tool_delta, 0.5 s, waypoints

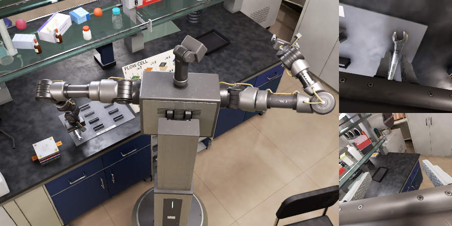R 634 1066 1433, 25 29 92, 94 18 -30, 110. L -510 1682 1275, -5 100 8, -82 1 -57, 23. Base. Camera 1710, 3 76 65, 100 -3 0

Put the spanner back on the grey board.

R500500500 L496500458500500500528 B500500500
